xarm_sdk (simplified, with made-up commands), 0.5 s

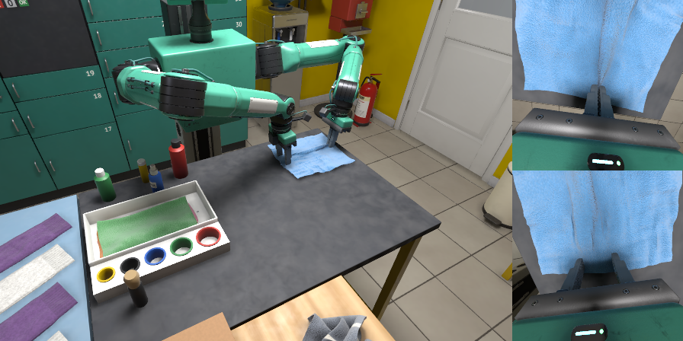R 351 171 15, 0 13 -99, 100 -1 0, 49. L 355 377 15, 1 -14 -99, -100 0 -1, 2. Base. Camera 1124 -344 667, -70 37 -61, 46 89 1
right.set_servo_cartesian([350.9, 170.7, 14.7, 179.9, -7.7, 89.3])
right.set_gripper_position(379)
left.set_servo_cartesian([355.0, 376.5, 14.8, -179.3, -7.9, -90.2])
left.set_gripper_position(17)
base.move(0.0, 0.0, 0.0)

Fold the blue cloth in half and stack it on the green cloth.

right.set_servo_cartesian([351.7, 170.4, 13.0, 179.8, -7.9, 88.8])
right.set_gripper_position(335)
left.set_servo_cartesian([355.0, 376.8, 12.8, -179.4, -7.8, -90.2])
left.set_gripper_position(0)
base.move(0.0, 0.1, 0.0)
